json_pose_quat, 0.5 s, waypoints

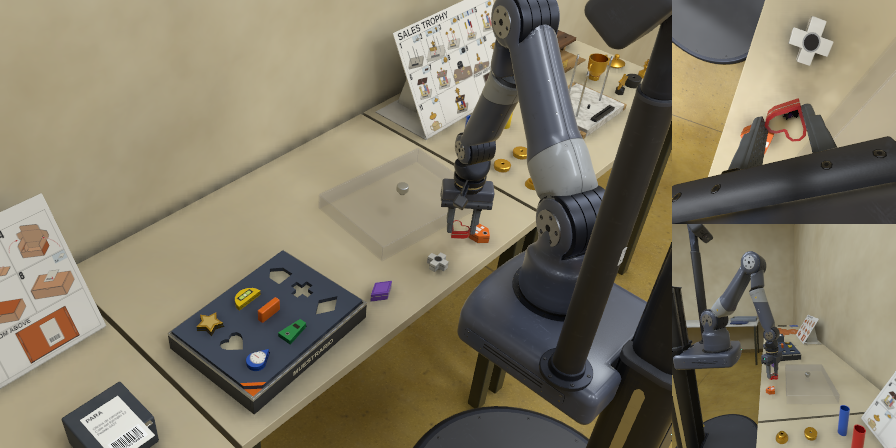R 371 -125 65, 0 0 -100, 74 67 0, 41. Base. Camera -380 1050 1232, 53 -54 -65, -70 -71 2
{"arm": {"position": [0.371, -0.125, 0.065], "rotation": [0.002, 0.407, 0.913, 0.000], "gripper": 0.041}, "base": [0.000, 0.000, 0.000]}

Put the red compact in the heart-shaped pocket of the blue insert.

{"arm": {"position": [0.388, -0.019, 0.135], "rotation": [0.002, 0.242, 0.970, -0.001], "gripper": 0.032}}
